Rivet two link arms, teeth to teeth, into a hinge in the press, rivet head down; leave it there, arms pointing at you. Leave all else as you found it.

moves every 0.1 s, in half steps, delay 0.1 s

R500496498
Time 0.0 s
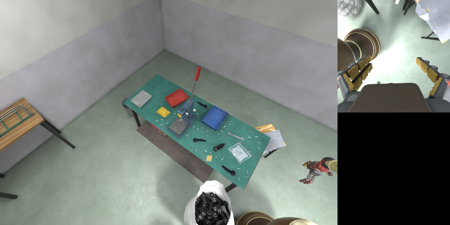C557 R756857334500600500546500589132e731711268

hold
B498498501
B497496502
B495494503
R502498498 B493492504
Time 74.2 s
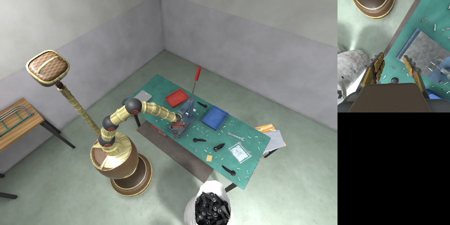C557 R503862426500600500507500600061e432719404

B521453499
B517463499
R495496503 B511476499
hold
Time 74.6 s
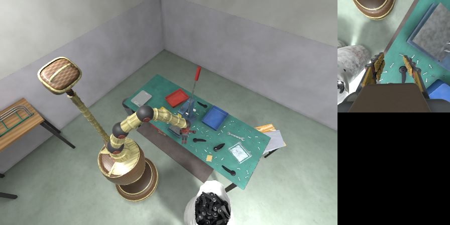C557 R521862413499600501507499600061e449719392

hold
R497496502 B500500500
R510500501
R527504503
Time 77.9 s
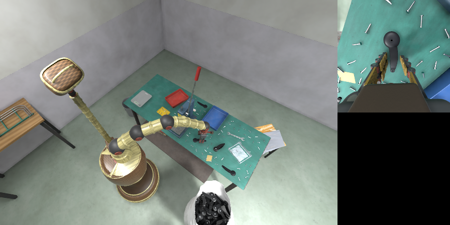C557 R564889424500600500505500600041e481759400

R497496499500500500460
hold
hold
hold
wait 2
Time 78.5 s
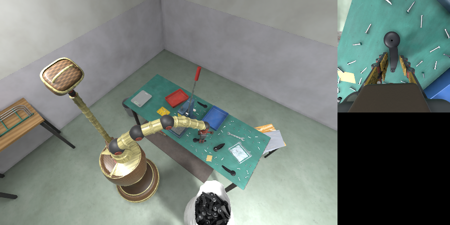C557 R564889424500600500505500600035e481759400

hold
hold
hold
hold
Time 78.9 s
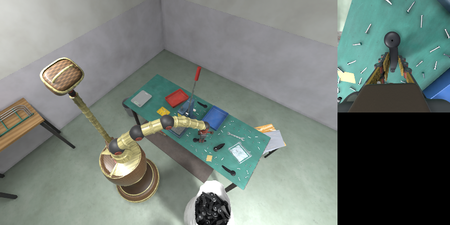C557 R564889424500600500505500600027e481759400

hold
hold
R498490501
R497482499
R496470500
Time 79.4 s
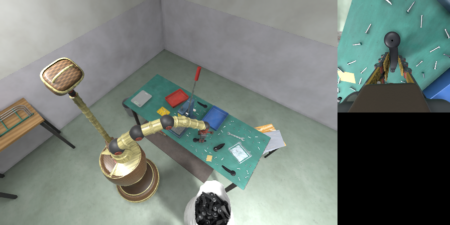C557 R564888424500600500505500600026e481758400

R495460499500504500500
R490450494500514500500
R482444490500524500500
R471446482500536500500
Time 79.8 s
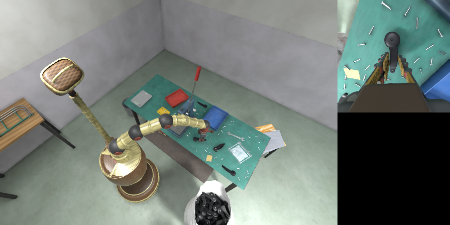C557 R563881424500600500510500600028e479753399

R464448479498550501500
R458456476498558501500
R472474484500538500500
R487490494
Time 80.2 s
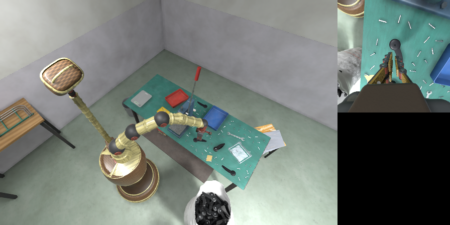C557 R557871420501600500543500590002e472741396

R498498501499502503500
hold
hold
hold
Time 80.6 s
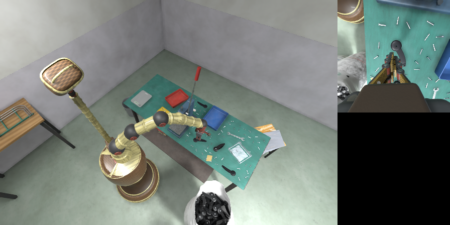C557 R555870419500600500548500588000e472740396

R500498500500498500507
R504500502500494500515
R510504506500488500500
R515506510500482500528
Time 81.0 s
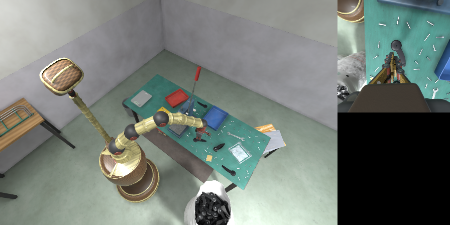C557 R556870419500600500547500588000e472741396

R518510510500478500500
R521510511502476499539
R521510511502476499500
R522508510500476500534
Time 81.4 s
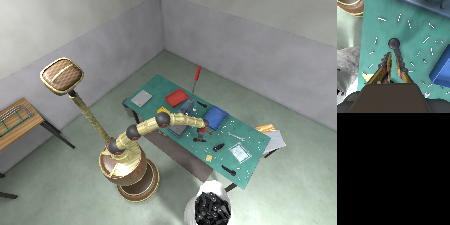C557 R560873421500600500532500595017e475746397

R520508509499478498500
R517508509501480497521
R511504507502486499500
R507502503500490500500
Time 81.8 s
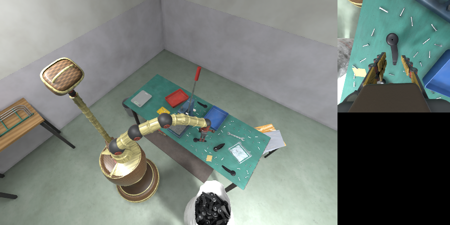C557 R565875424500600500516500599053e478751398

hold
R498496501
hold
hold
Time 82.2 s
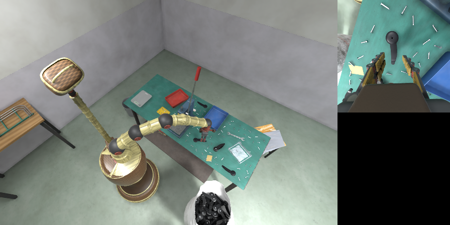C557 R566876424500600500512500599056e479753399

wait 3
R496502500500500500496
R496510500500500500490
R494522501
R493530500502498499486
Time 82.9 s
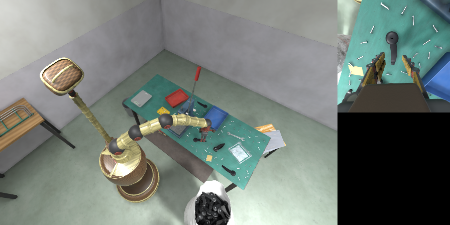C557 R566877424500600500512500599056e479753399

R493534500
R495530499500498500493
R497524499
R498518501
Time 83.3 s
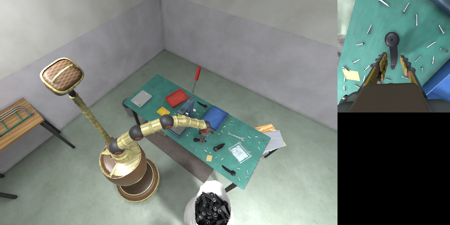C557 R565885424500600500511500599040e481757399

R497512499
R497506499
R497500499
hold
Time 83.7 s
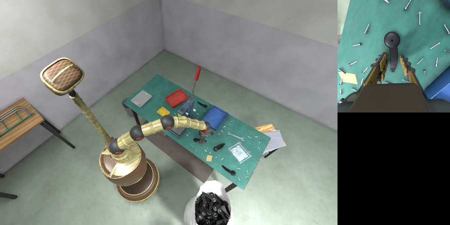C557 R565889424500600500511500599040e482760399

hold
R498496501500500500460
hold
hold
hold
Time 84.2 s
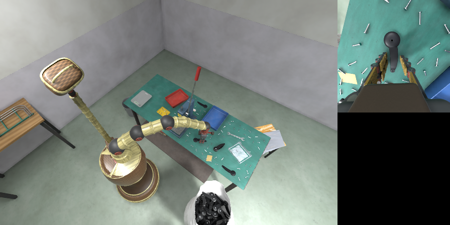C557 R565889424500600500511500599040e482760399

hold
hold
hold
hold
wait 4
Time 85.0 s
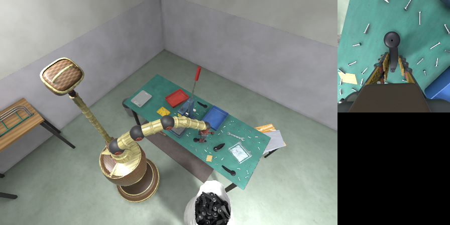C557 R565889424500600500511500599027e482760399

hold
hold
hold
hold
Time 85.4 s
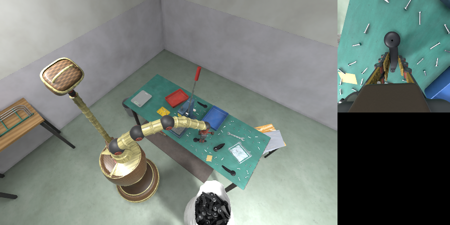C557 R565889424500600500511500599027e482760399

R497490499
R497482499
R497470499499502498500
R495462499499504498500
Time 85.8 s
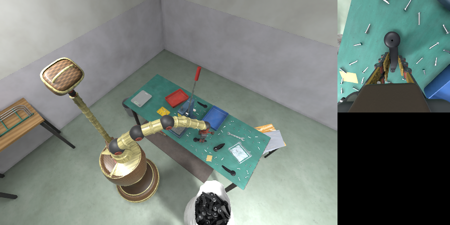C557 R565887424500600500511500599026e481759399

R488452495500512500500
R480446491501522502500
R472444484500536500500
R463448480500548500500
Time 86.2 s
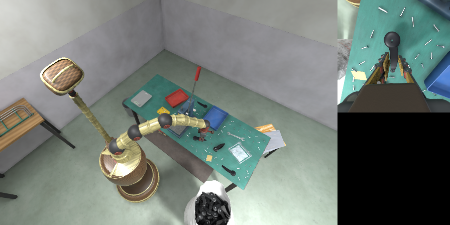C557 R563877423500600500523499597026e478751398

R454452474498558501500
R449454470499566503500
R447456469499572503500
R447458469499574503500
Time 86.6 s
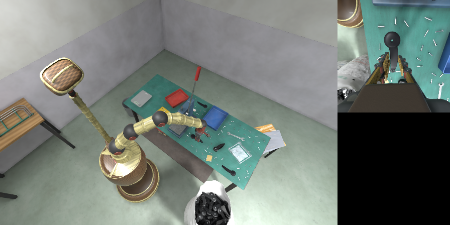C557 R553867417501600500563499578026e471739395

R447460469498572501500
R444464468500572500500
R440470466500572500500
R440474466499572503500
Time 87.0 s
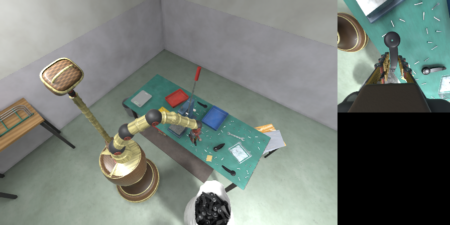C557 R542860410501600500594499534026e462727390

R439482464499572503500
R439486464499572503500
R439488464500570500500
R440490466498566501500
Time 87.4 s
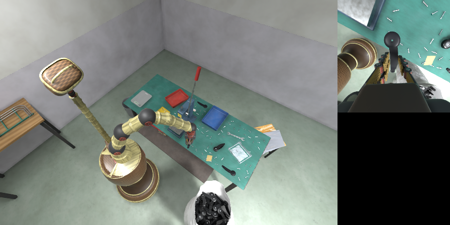C557 R529857402500600500598500481026e453719386

R448490471498558501500
R458492476499546503500
R472494484501532502500
R482496490500520500500
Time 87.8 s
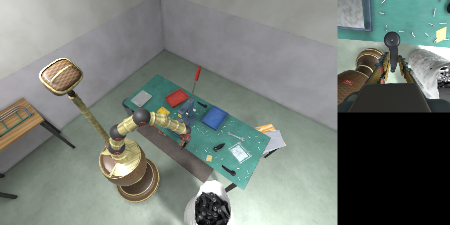C557 R519856396500600500583500445026e446713382

R490496494500510500500
R495496499
hold
hold
B499503500
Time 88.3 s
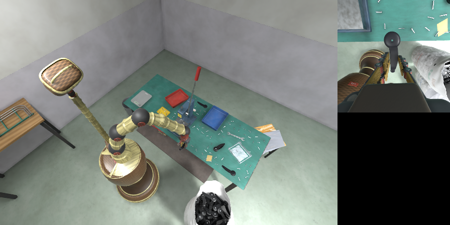C557 R517856395500600500580500439026e444713382

B495511500
B491523500
B486534501
B482542501
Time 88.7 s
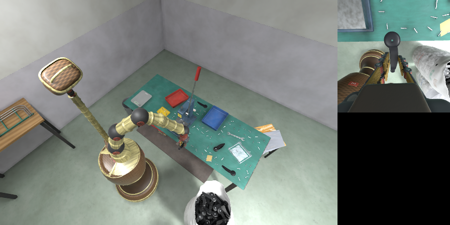C557 R514856398499600501580501439026e440712385

B480548501
B479551501
B480550501
B481546501
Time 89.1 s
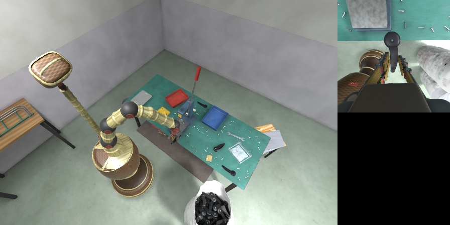C557 R496855412500600500580500440026e423712397

B484538501
B488528501
B493517501
hold
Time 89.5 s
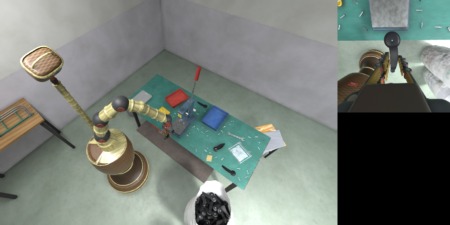C557 R481855423500600500580500440026e409713408

hold
hold
hold
hold
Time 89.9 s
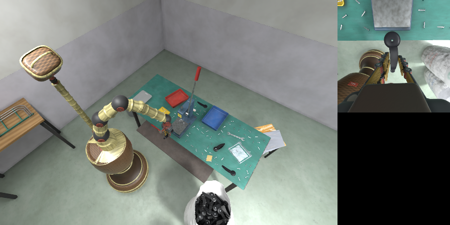C557 R481856423500600500580500440026e407713409

R502502508
R513510518
R526520533
R537526548
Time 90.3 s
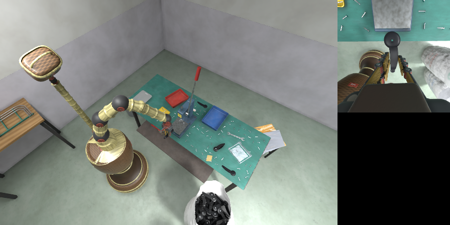C557 R482857425500600500580500440026e409714410

R541532555
R541534555501500497500
R532534544
R523532531
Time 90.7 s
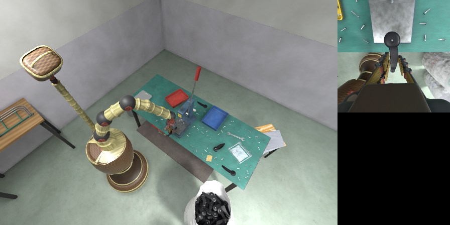C557 R491864436499600499580500440026e418722417

R512526516
R503522505
R497514499
R496510498
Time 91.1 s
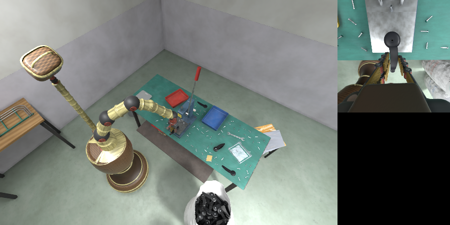C557 R494871441500600500580500440026e422727420

hold
R498498501
R498496501
hold
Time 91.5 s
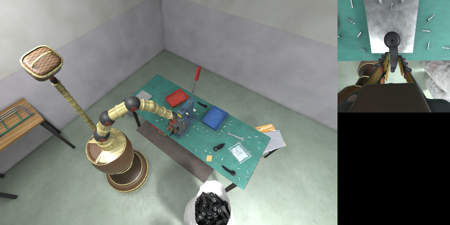C557 R494872440500600500580500440026e423728420

hold
R497500499
R497502499
R497504499
R500502500
R500504500
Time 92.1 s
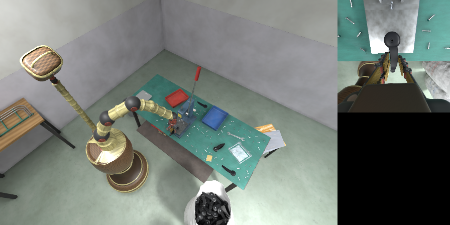C557 R494873440500600500580500440026e423729420

R497504499
R497504499
R497502499
R497496499
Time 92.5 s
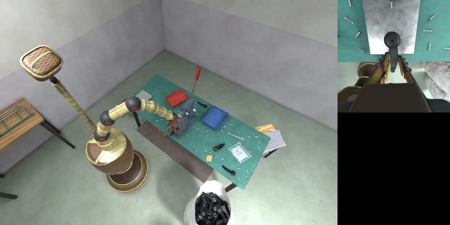C557 R494875440500600500580500440026e424730420

hold
hold
hold
hold
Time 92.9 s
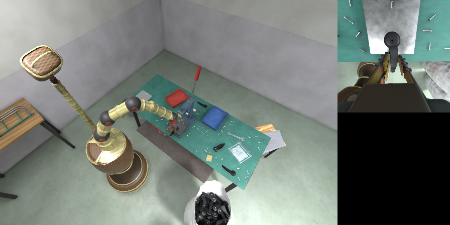C557 R494875440500600500580500440026e424730420

hold
R498496501500500500515
hold
hold
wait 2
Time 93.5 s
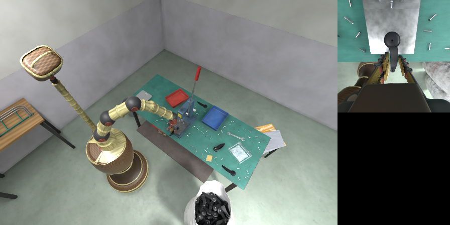C557 R494875441500600500580500440033e424730420

hold
hold
hold
R496496498505500497504
R495494496509502492511
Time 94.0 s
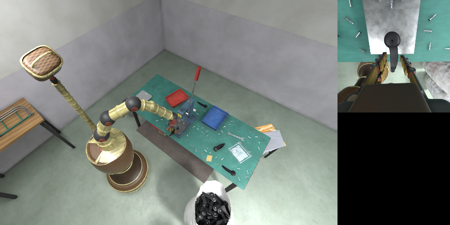C557 R494875441500600500580500440042e424730420

R495490491518502487500
R495490491526502480514
R495492491529502478500
R494494490529502478500
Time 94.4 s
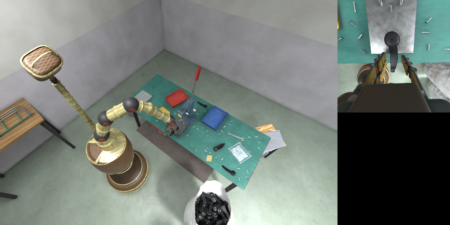C557 R493874440509599512579500439050e420726415

R495498491526500478500
R493500492526500478500
R492500493529500478500
R492500493532500475500
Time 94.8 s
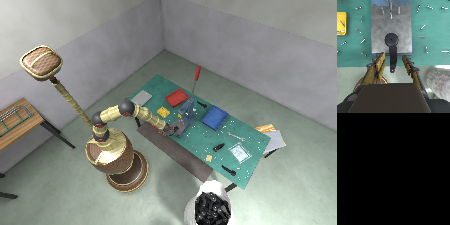C557 R493874438524592531579500438056e414726407

R493500495535500473500
R493502495537500472500
R495504496536500470500
R497506499536500470500
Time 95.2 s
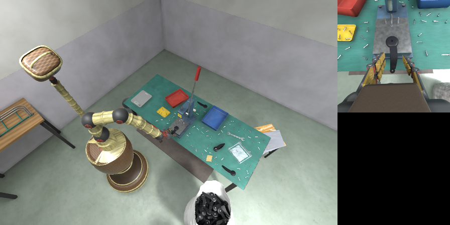C557 R491875437540576552579501438056e402738399

R499506503538500471500
R501508502538500471500
R500508500536500470496
R498508501536500470500
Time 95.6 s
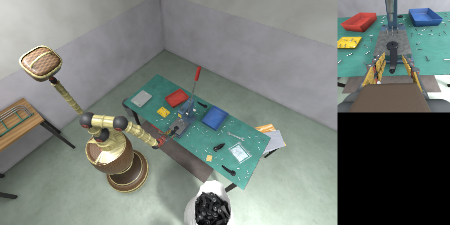C557 R492877437553550569579501439056e400753393

R499508503536502470492
R499510503537502472500
R500510504533500474492
R500508507526500478500
